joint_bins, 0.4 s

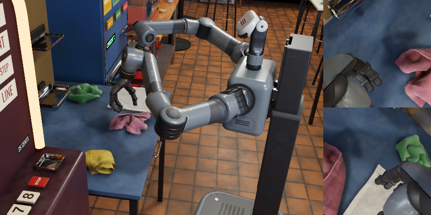R joints 100 49 -80 78 -82 82 -142, 563 -17 930, -36 -8 -93, 91 20 -37, 96, tips 17 -13 122, 29 102 125, 6 107 124, -18 107 121. L joints 61 76 -39 120 85 -101 70, 515 224 927, -37 -9 -93, -90 -23 38, 50, tips 17 -13 124, 27 -80 125, 6 -80 124, -16 -80 121. Torso joints 471. Base. Camera -99 1521 1705, 29 -83 -48, -94 -35 3

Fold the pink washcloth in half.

132 140 126 169 106 112 172 200 128 140 129 127 116 129 128 115 128 129 115 128 129 120 121 121 112 134 126 99 128 118 127 127 134 127 128 132 127 129 135 128 128 128 128 128
